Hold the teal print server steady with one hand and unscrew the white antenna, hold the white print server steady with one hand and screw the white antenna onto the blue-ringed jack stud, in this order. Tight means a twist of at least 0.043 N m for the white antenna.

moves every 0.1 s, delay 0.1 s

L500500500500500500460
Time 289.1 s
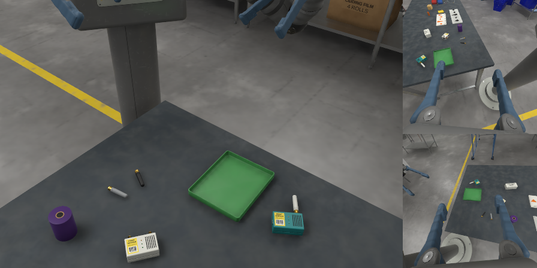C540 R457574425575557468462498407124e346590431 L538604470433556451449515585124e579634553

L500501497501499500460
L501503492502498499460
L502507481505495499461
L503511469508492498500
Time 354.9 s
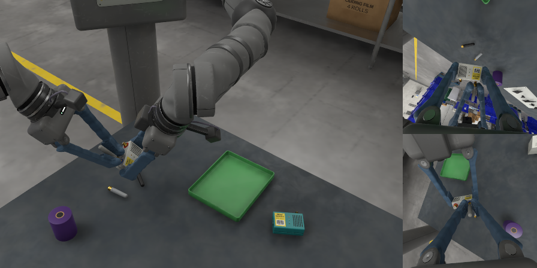C540 R462633386560580508474529408008e355562426 L468639392451583527485522404058e532590451

R501502501546561506500e506486500
R502501501546561506500
R502501501546562507500
R502501501546562507500
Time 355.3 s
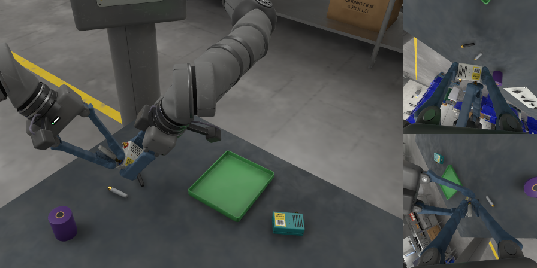C540 R462633386560580508425559471008e357558426 L468639392451583527485522404058e532590451

R502501501546562507500
R502501501546561506500
R501500501546561506500
R500500501547562506500e507488501
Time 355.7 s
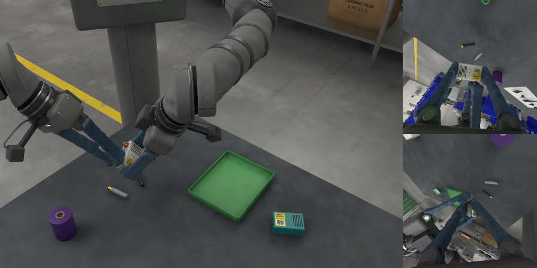C540 R462633386560580508430546555008e359553426 L468639391451583526485522404058e532590451

R500499500547562506500e504493501
R499498500547562506500e500500500
R499498500546561506500e498501500
R499497500543558506500e498500501
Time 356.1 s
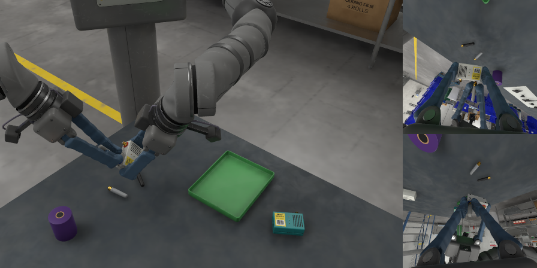C540 R462633386560580508487499599008e361550426 L468638391450583526485522404058e532590451

R499498500531542504500e499499501
R499498499517523502500
hold
hold
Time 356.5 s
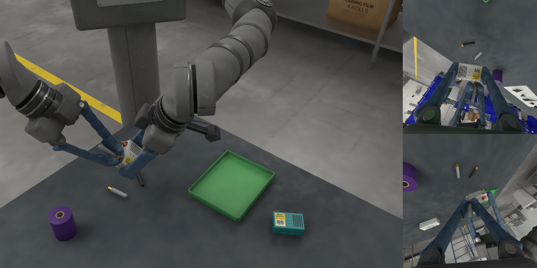C540 R462633386560580508532467589008e360549426 L468638391450583526485521404058e532590451

hold
R500500500499499500510
R501501500498497500509
R501501500495493499500
R501500500490486499500
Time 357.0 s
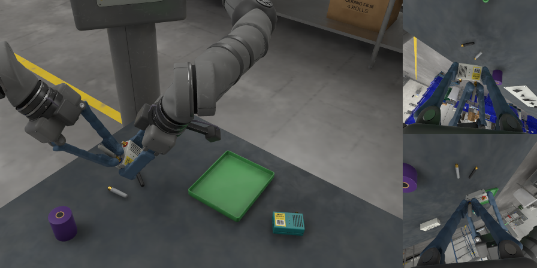C540 R462633386559580508531468590012e360549426 L468638391450583526485522404058e532590451

R500500500479471497500
R500500501468457496500
R500501500460446494500
R500501501457442494500
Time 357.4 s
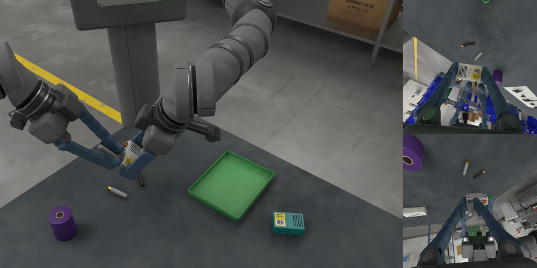C540 R462633386559580509497492600017e359552426 L468638391450583526485522404058e532590451

R500500500456441493500
R500500500455441493500
R500500500455440493500
R500500500455440494500
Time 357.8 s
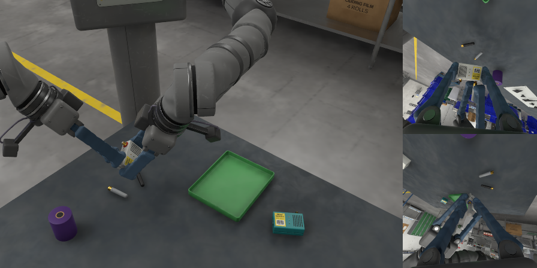C540 R462633386560580508438539568017e357558426 L468638391450583526485522404058e532590451

R500500500456441494500
R500500500456441494500e497509500
R500500500456441493500e497509500
R500500500456440494500
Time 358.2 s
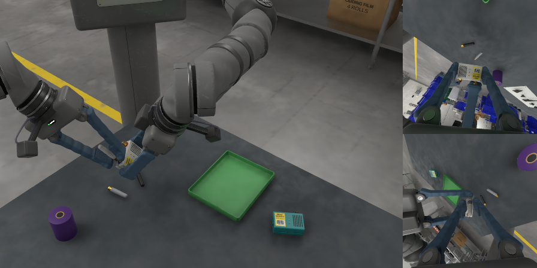C540 R462633386559580508421560489017e355562426 L468638391450583526485522404058e532590451

R500500500456440494500
R500500500456441494500
R500500500456441493500
R500500500456441493500
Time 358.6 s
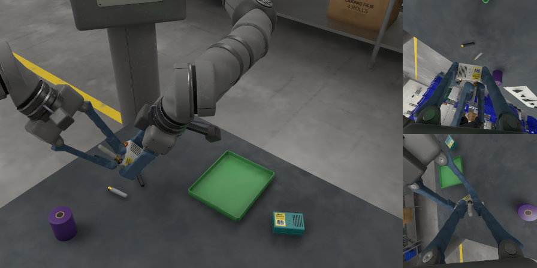C540 R462633386559580509459539418017e355565425 L468638391450583526485522404058e532590451

R500501500456440493500
R500500500455440493500e499506500
R500500500455440494500
R500500499455441494500
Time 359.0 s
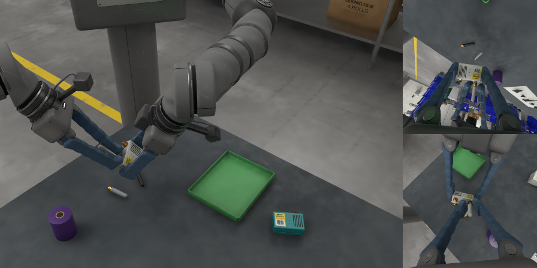C540 R462633386560580509525491404017e354569426 L468638391450583526485522404058e532590451

R500500500456441494500
R500500500456440494500
R500500500456440494500
R500500500458443494483
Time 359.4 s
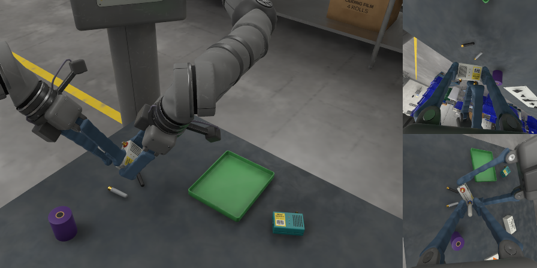C540 R462633386559580508574449456017e354571426 L468638391450583526485522404058e532590451

R500500500469459496500
R500500500483476497500
hold
R500500500
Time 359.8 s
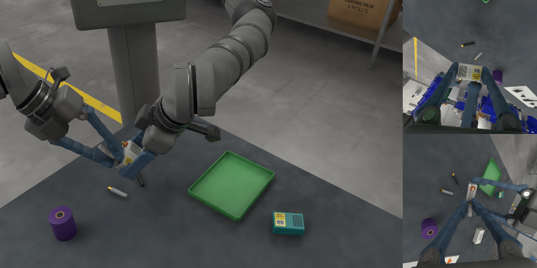C540 R462633386560580508579440511008e353572426 L468638391450583526485522404058e532590451

hold
hold
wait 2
R500500500514520502500e500494500
R500500500529539504500
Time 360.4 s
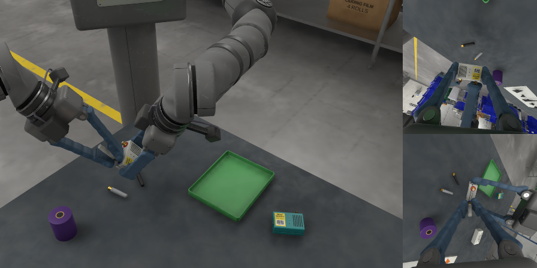C540 R462633386560580509579440511008e353573426 L468638391450583526485522404058e532590451

R500500500541555506500
R500500500544559507500
R500500500545561507500
R500500500545561507500
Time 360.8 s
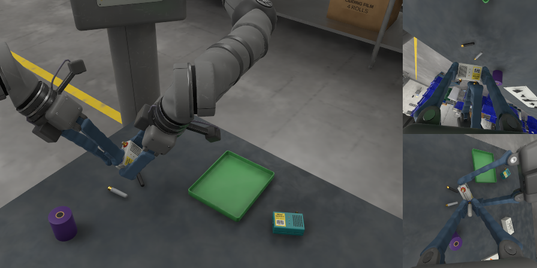C540 R462633386559580509568456442008e354571426 L468638391450583526485522404058e532590451

R500500500545561506500e501492500
R500500500546561506500e501491500
R500500500546561506500
R500500500546561507500
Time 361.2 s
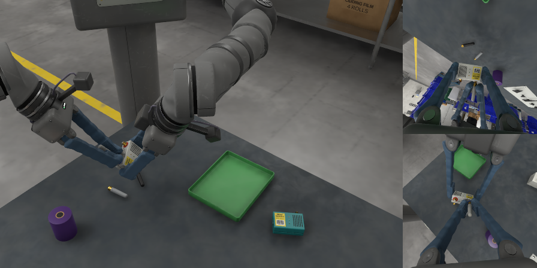C540 R462633386560580509510503401008e354568425 L468638391450583526485522404058e532590451

R500500500545561507500
R500500500545561507500
R500500500545562507500
R500500500546562507500e503488500
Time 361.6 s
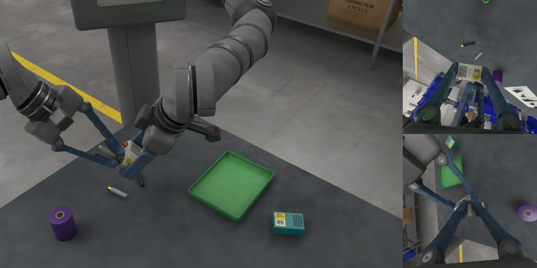C540 R462633386560580509445548432008e355566425 L468638391450583526485522404058e532590451

R500500500546561506500e503487500
R500500500546561506500
R500500500545561507500
R500500500545561507500
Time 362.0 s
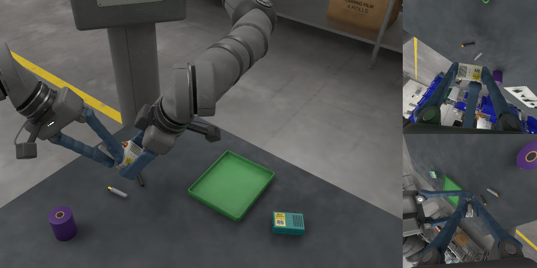C540 R462633386560580509420559513008e355562426 L468638391451583526485522404058e532590451

R500500500546561507500
R500500500546561506500
R500500500546561507500
R500499500546561507500
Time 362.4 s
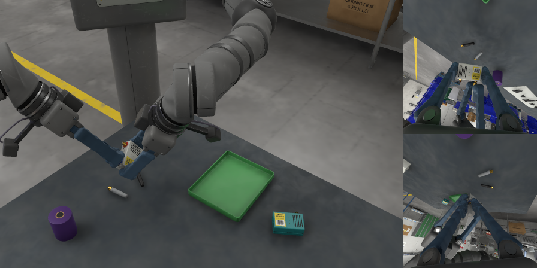C540 R462633386560580509453526584008e357558426 L468638391450583526485522404058e532590451

R500500500545561507500e509480501
R500500500543558506510e509480501
R500500500531543505509
R500500500518524503500
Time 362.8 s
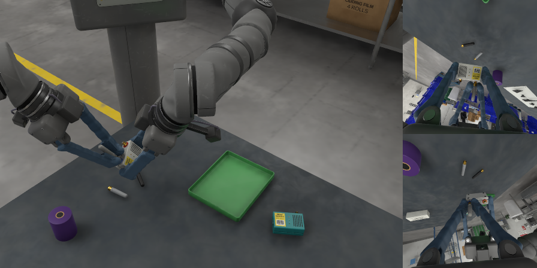C540 R462633386560580508519476595008e359552426 L468638391450583526485522404058e532590451

R500500500507509501500
hold
hold
hold
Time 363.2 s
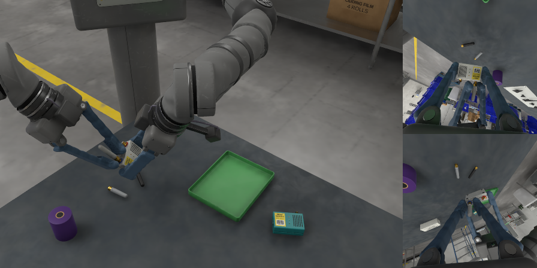C540 R462633386560580508532467589017e360550426 L468638391450583526485522404058e532590451

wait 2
R500500500486481498500
R500500500471461496500
R500500500459445494500
R500500500455440494500
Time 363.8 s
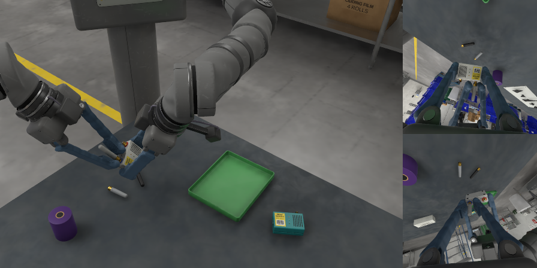C540 R462633386560580509516478596017e360552426 L468638391450583526485522404058e532590451

R500500500455439493500
R500500500454439493500
R500500500454439493500
R500500500454439493500
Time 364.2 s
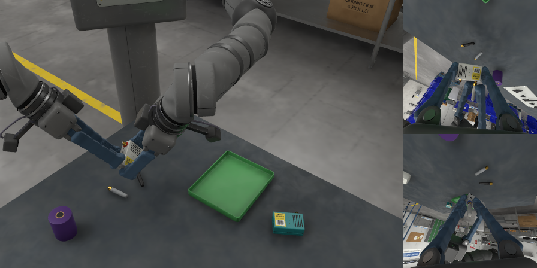C540 R462633386560580509450528582017e357558426 L468638391450583526485522404058e532590451

R500500500454439494500
R500501500455439494500e497510500
R500500500455439494500e498508500
R500500500455439493500e497508500
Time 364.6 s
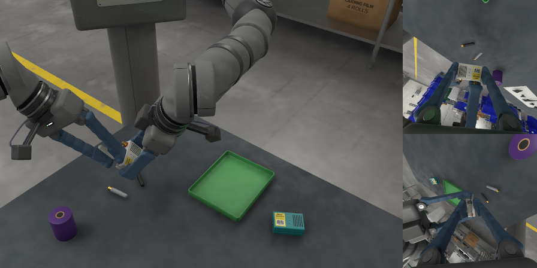C540 R462633386559580508420559508017e355563426 L468638391450583526485522404058e532590451

R500499499454439493500
R500500500454439493500
R500500500454439493500
R500500500455439494500
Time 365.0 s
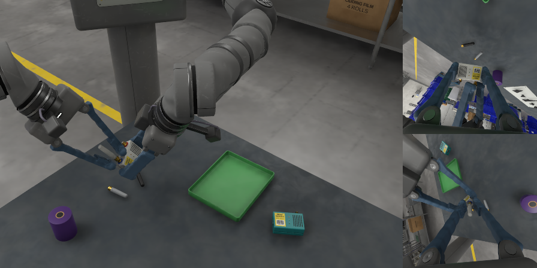C540 R462633386559580508448546428017e355565426 L468638391450583526485522404058e532590451

R500501500455439494500
R500500500455439494500
R500501500455439493500
R500500500455439493500e499505500
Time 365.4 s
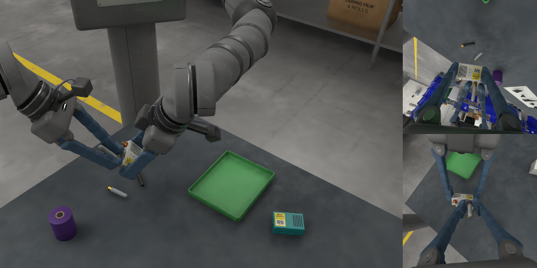C540 R462633386559580508514500401017e354569425 L468638391450583526485522404058e532590451

R500500500455439493500e499504500
R500500500454439494500e499503500
R500500500454439494500e499505500
R500500500456442494483e500505500
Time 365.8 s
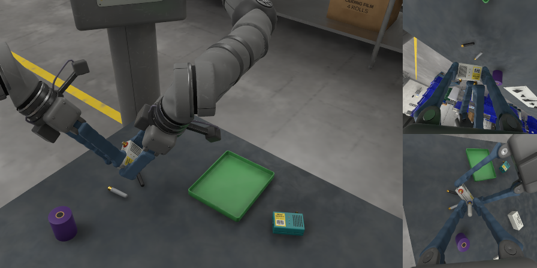C540 R462633386560580508570454445017e354571426 L468638391450583526485522404058e532590451

R500500500469457495500
R500500500482475497500
hold
hold
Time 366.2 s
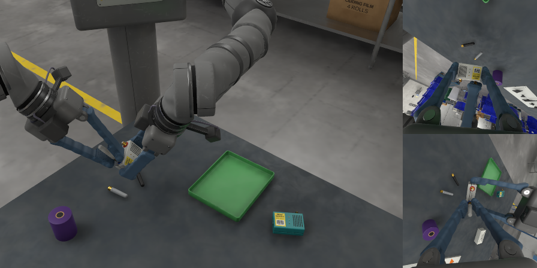C540 R462633386560580509579440509009e353572426 L468638391450583526485522404058e532590451

hold
hold
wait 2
R500500500515519502500
R500500500529539504500
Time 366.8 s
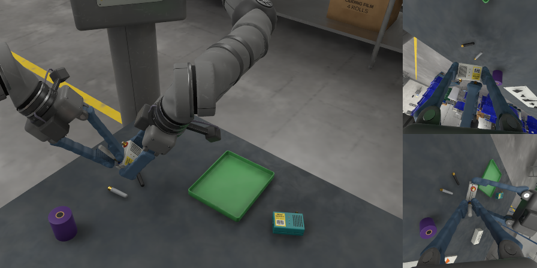C540 R462633386560580508579440512008e353572426 L468638391450583526485522404058e532590451

R500500500541555506500
R500500500544560507500
R500500500545561507500e501492500
R500500500546561506500e501491500
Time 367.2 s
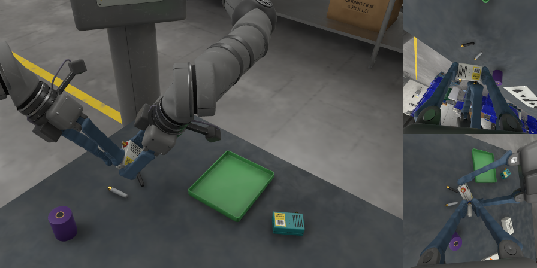C540 R462633386559580508568456442008e354571425 L468638391450583526485522404058e532590451

R500500500546561506500
R500500500545561506500
R500500500545561507500
R500500500545561507500
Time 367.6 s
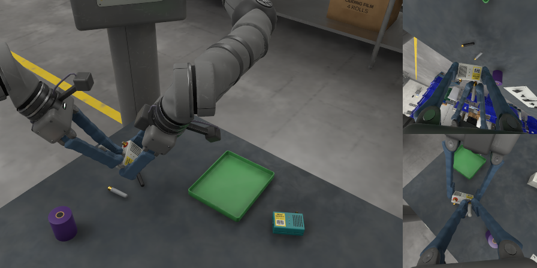C540 R462633386560580509510503401008e354569425 L468638391450583526485522404058e532590451

R500500500546562507500
R500500500546562506500
R500500500545561506500e502489500
R500500500545561506500
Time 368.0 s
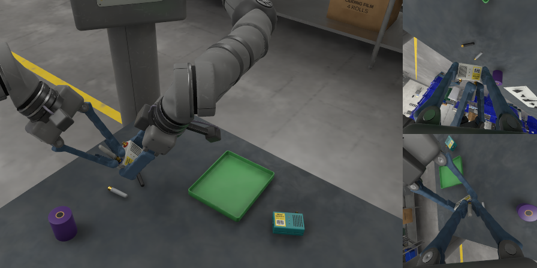C540 R462633386560580509445549432008e355567425 L468638391450583526485522404058e532590451

R500500500545561507500
R500500500546561507500
R500500500546561507500
R500500500546561507500
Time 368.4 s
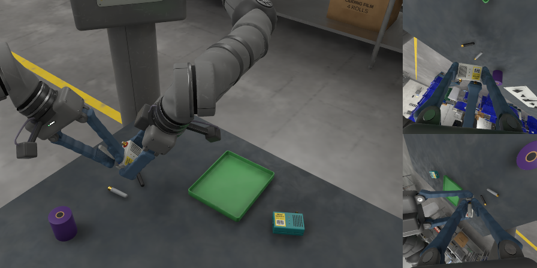C540 R462633386560580508420558513008e355563426 L468638391450583526485522404058e532590451

R500500500546561507500e505485501
R500500500546561506500e505483501
R500499500545561506500e506482501
R500499500545561507500
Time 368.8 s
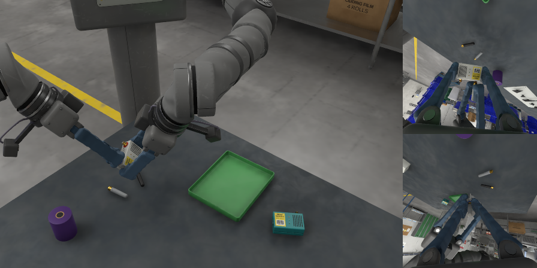C540 R462633386560580509453526584008e357559426 L468638391450583526485522404058e532590451

R500499500546561507500
R500500500544558506510
R500500500532543505509
R500500500518524503500
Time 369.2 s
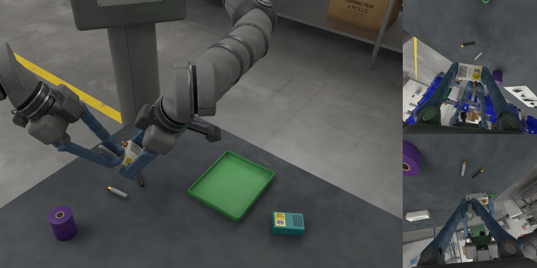C540 R462633386560580509519476595008e359553426 L468638391450583526485522404058e532590451

hold
hold
hold
R500500500500500500500
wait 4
R500500500485481498500
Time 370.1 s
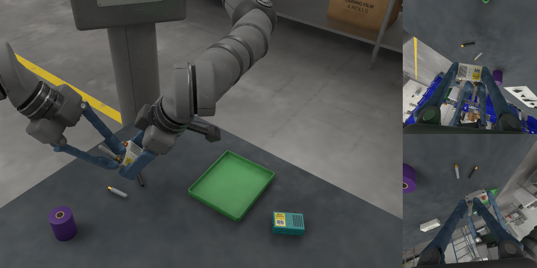C540 R462633386559580509532467589018e360551426 L468638391450583526485522404058e532590451

R500500500471461496500
R500500501459445494500
R500500500456440494500
R500500500455439493500
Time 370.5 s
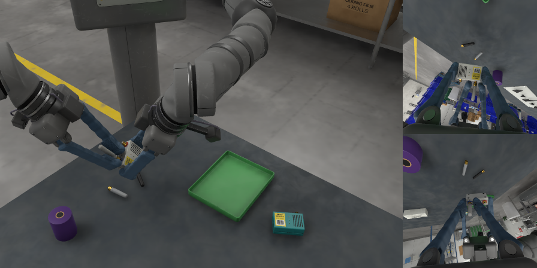C540 R462633386559580509499490600018e359554426 L468638391450583526485522404058e532590451

R500500500454439493500
R500500500454439493500
R499500500454439493500
R500500500454439494500
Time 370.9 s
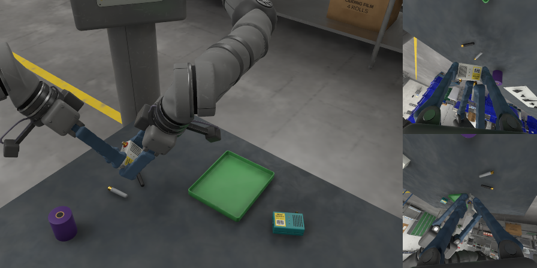C540 R462633386560580509437540567018e356560426 L468638391450583526485522404058e532590451

R500500500455439494500e498509500
R500500500455439494500e498508500
R500500500455439493500e498508500
R500501500455439493500
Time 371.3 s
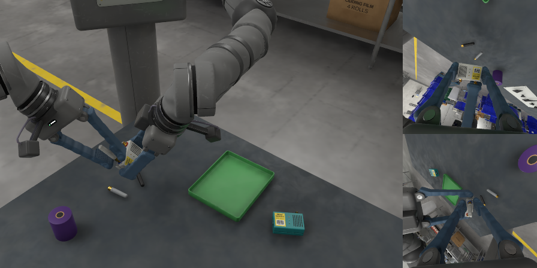C540 R462633386559580509421560486018e355563425 L468638391450583526485522404058e532590451

R500501500454439493500
R500500500454439493500
R500500500454439493500
R500500500455439494500
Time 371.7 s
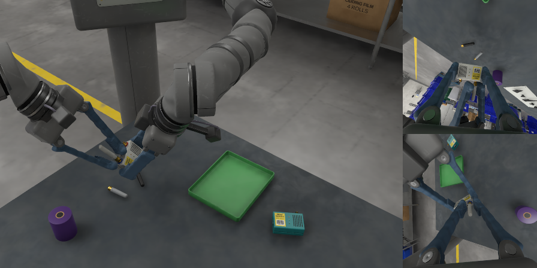C540 R462633386559580508462537415018e354567425 L468638391450583526485522404058e532590451

R500500500455439494500
R500500500455439494500e500505500
R500500500454439493500e499504500
R500500500454439493500
